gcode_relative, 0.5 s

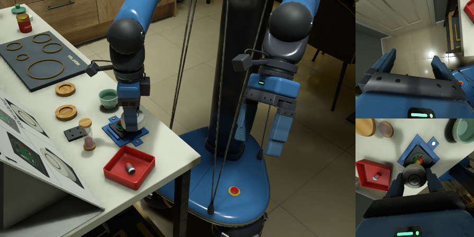R 474 -37 59, 0 1 -100, -84 -55 0, 57. L 503 287 174, 57 10 -82, -52 -73 -45, 94. Camera 991 401 632, -65 -39 -65, -53 85 3

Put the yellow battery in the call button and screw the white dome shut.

T1 G91 G1 X1.1 Y-26.4 Z0.3 A-0.3 B0.1 C14.8 S47.1
T2 G91 G1 X0.0 Y0.1 Z0.0
